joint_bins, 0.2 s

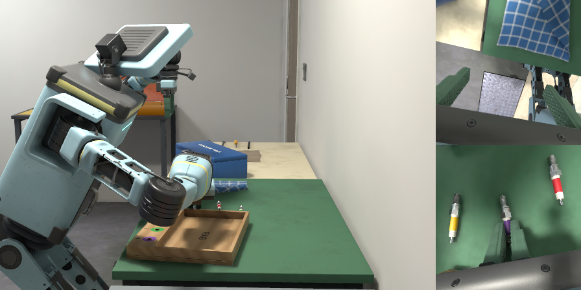R joints 92 36 -80 122 -102 63 -15, 373 -3 16, -8 57 -82, 99 13 -1, 9. L joints 72 95 0 135 -54 115 -128, 255 387 270, 0 0 -100, 0 -100 0, 110. Torso joints 386. Base. Camera 505 -1806 557, -3 98 -18, 100 3 0

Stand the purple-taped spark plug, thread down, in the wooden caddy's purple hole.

138 126 128 130 137 138 147 0 132 127 124 128 128 128 128 255 129 128 128 128
